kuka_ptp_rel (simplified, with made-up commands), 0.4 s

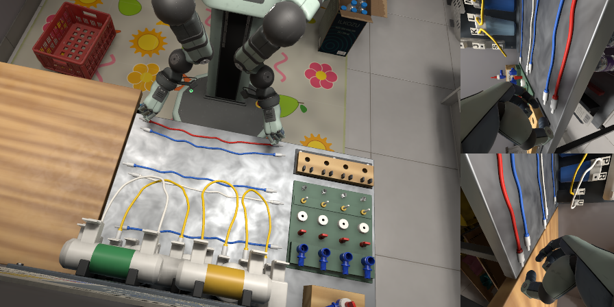R joints 107 -15 24 125 73 28 40, 398 -223 39, -1 -57 -82, 100 -5 2, 10, tips 15 23 90, 15 56 91, 5 36 62, -9 34 55. L joints 106 -17 28 123 76 26 40, 399 203 40, 0 58 -82, -100 -3 -3, 10, tips 14 -23 91, 15 -56 91, 6 -37 63, -8 -34 56. Torso joints 725. Base. Camera 897 36 956, -41 2 -91, -16 98 10

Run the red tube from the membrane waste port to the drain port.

R: PTP_REL {A1 0.01, A2 -0.09, A3 0.04, A4 0.18, A5 0.14, A6 -0.01, A7 0.29}
R: GRIP(10.6)
L: PTP_REL {A1 0.01, A2 -0.08, A3 0.04, A4 0.18, A5 0.14, A6 -0.01, A7 0.28}
L: GRIP(10.4)
